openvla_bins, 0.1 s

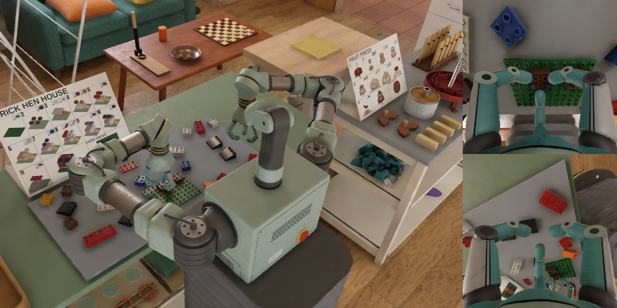R 44 -57 1623, -6 76 65, -18 63 -75, 32, tips 0 -24 133, 21 12 133, -20 12 132. L -239 102 1527, -6 76 65, 31 -60 74, 31, tips 0 23 131, 20 -11 132, -21 -12 132. Base. Camera 1965, 6 -76 -65

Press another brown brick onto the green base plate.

128 128 128 128 128 128 57 128 128 128 128 128 128 128 128 128 121 127 120 128 127 127 58 128 129 129 129 127 129 128 128 128 128 128 128
